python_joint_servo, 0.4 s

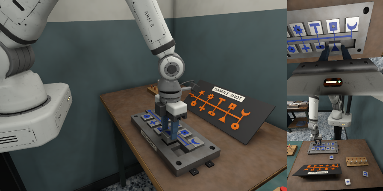R joints 16 41 114 0 24 -30, 522 -134 66, 0 0 -100, 24 -97 0, 40. Torso joints 584. Base. Camera 352 -566 400, 18 90 -40, 98 -22 -4
arm.servo_j([0.282, 0.718, 1.995, -0.002, 0.424, -0.522])
arm.gripper.move(0.040)
torso.move(0.584)
base.move(0.000, 0.000, 0.000)

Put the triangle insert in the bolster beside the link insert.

arm.servo_j([0.281, 0.766, 1.983, -0.002, 0.388, -0.520])
arm.gripper.move(0.000)
base.move(0.000, 0.000, 0.001)
